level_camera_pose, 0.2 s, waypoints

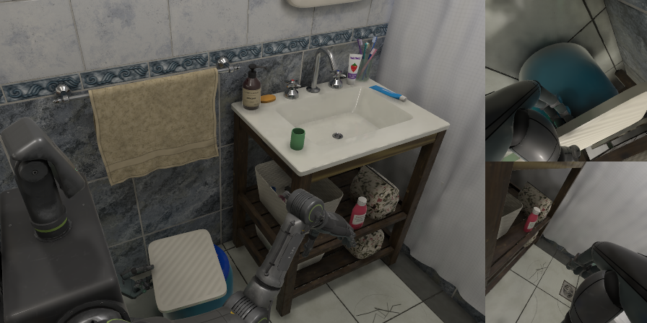R 269 910 819, 0 100 0, 89 0 46, 114, tips 18 -13 147, 25 124 148, 5 125 149, -15 125 145, -33 123 122. L -326 1289 1005, 90 -28 32, -29 -96 -3, 33, tips 17 -31 148, 29 -81 149, 7 -82 149, -12 -48 75, -25 -45 69. Camera 1558, 1 59 81, 100 -2 0
R567727455500600500589500546114t500500500i500500500m500500500r500500500l500500500 L418822501590472532471404497033t500500500i500500500m500500500r500500500l500500500

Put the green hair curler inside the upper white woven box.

L411822500590472534470405499052t500512500i500489500m500489500r500500503l501499502
